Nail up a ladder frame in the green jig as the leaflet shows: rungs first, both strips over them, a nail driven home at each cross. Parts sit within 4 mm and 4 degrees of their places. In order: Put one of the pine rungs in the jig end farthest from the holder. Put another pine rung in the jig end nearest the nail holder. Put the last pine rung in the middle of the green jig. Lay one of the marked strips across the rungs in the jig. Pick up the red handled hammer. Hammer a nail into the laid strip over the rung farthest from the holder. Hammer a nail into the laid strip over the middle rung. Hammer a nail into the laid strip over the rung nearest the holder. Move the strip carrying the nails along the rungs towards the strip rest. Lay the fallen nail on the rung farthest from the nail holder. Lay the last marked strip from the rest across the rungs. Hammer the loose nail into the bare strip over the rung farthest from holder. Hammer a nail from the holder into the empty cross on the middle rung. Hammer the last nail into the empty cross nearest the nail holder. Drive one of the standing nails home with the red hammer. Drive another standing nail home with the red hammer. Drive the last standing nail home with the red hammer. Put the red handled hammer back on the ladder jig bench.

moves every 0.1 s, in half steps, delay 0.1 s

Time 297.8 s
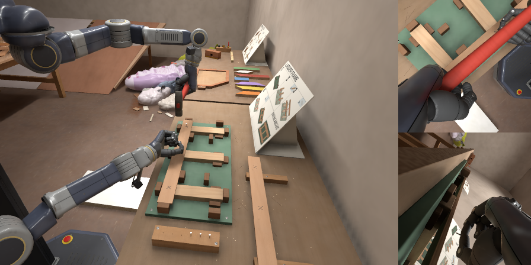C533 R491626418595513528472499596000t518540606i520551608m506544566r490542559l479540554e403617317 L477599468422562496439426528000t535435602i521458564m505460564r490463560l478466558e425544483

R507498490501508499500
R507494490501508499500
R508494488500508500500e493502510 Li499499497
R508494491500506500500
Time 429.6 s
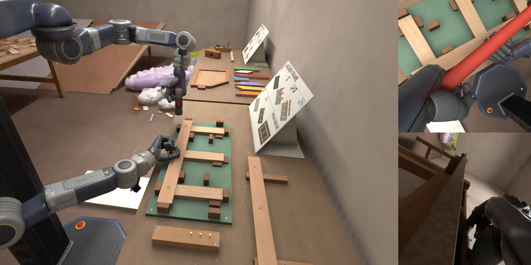C533 R486633422592517535466492594000t517540606i520551608m507544566r490542558l478540553e388622332 L467604460425560473435426519000t535435602i521458563m506460564r490463560l478466557e418548511

L483554506517494500500e500508500
L540334475445524491500e497480503
L542320474440526490500e504478501
L512422487
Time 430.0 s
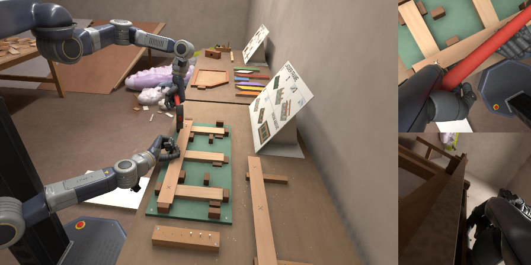C533 R486633422592517535466492594000t517540606i520551608m507544565r490542558l478540553e388622332 L468603460424560474435427520000t535435602i521458563m506460564r490463560l478466557e418548511

Ri500497498 L500486497
Lm499499498
hold
hold
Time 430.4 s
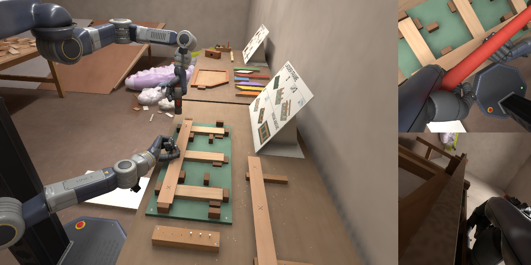C533 R486634422592517535466492594000t517540606i519551608m507544565r490542558l478540553e388622332 L468599459424559474436428525000t535435602i521458564m505460564r490463560l478466557e419547511

L468628516540482502500e489520503
Rt501503498m500500501 L441730530571466504500i499498497m500499499e499540499
Rr500499501l501500501 L479564508517492500500e496514502
Rm499500502 L539346476447522491500e493478504
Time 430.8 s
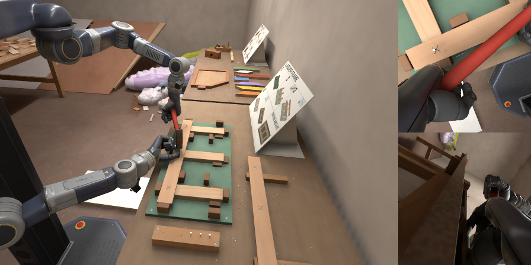C533 R486634422592517535466492594000t517540606i519551608m507544566r490542558l478540553e388622332 L461627463424562481437422495000t535435602i520458563m505460564r490463560l478466557e418551510

Rt501503499r500499501 L515440490481508493500i500499496e496488502
L458648518547480500500m501499498e501526499
L475576509521490501500r499493493e496516502
L536348477449522493500i501499497e496478504
